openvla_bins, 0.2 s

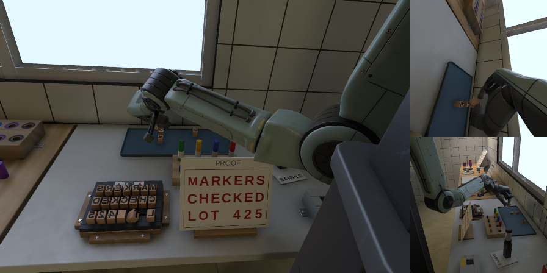R -148 -42 763, 24 35 91, -87 -33 36, 7, tips 23 38 128, 24 73 131, 8 54 76, -13 51 68. Base. Camera 470, 8 -84 -54

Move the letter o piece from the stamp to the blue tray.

150 125 149 137 173 146 0 128 128 128 128 128 128 128 128 128 128 128 128 128 128 128
